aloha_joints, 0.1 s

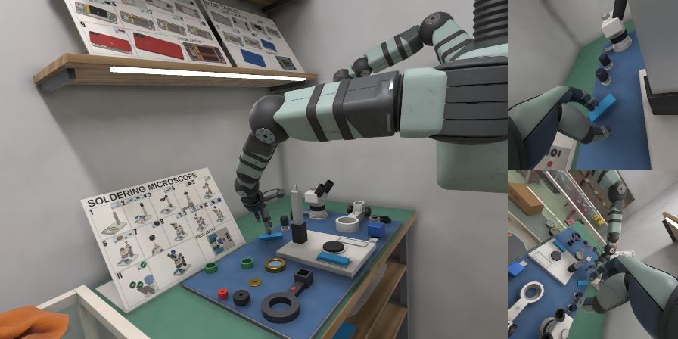R joints 156 35 10 97 -2 -60 -89, 471 -236 345, 0 0 -100, 9 100 0, 27, tips 13 12 104, 13 66 105, 5 36 62, -8 34 55. L joints 95 9 40 61 4 -23 -57, 601 11 71, -15 -13 -98, -64 77 0, 40, tips 13 -14 104, 20 -66 105, 6 -66 105, -8 -34 55. Torso joints 779. Base. Camera 41 677 420, 65 -74 -18, -76 -65 -11
[1.660, 0.151, 0.693, 1.058, 0.070, -0.402, -0.998, 0.50, 0.013, -0.014, 0.104, 0.020, -0.066, 0.105, 0.006, -0.066, 0.105, -0.008, -0.034, 0.055, 2.718, 0.619, 0.168, 1.698, -0.035, -1.048, -1.553, 0.33, 0.013, 0.012, 0.104, 0.013, 0.066, 0.105, 0.005, 0.036, 0.062, -0.008, 0.034, 0.055, 0.779, 0.000, 0.000, 0.000]

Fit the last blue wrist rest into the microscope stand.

[1.535, 0.022, 0.717, 0.759, 0.081, -0.528, -0.947, 0.49, 0.013, -0.014, 0.105, 0.020, -0.066, 0.105, 0.006, -0.066, 0.105, -0.008, -0.034, 0.055, 2.719, 0.619, 0.168, 1.699, -0.035, -1.047, -1.553, 0.34, 0.013, 0.012, 0.104, 0.013, 0.066, 0.105, 0.005, 0.036, 0.062, -0.008, 0.034, 0.055, 0.779, 0.000, 0.000, 0.000]
